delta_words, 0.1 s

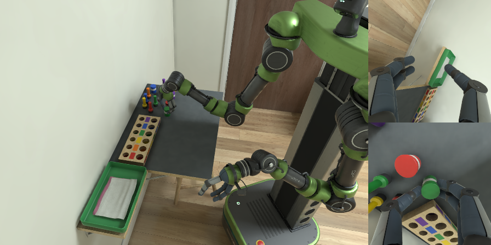R -97 1000 1160, 0 100 0, 77 0 -64, 26, tips 0 -22 145, 12 22 146, -12 21 147. L 92 883 545, -67 71 -23, -67 -71 -23, 60, tips 0 39 145, 12 -38 146, -12 -38 147. Base. Camera 1045, 0 69 72, 100 0 0

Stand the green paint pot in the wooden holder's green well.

R up 10 near 1 close 15t500510497i500491497m500491497 L right 0 open 1t500500500i500500500m500500500 B500500500
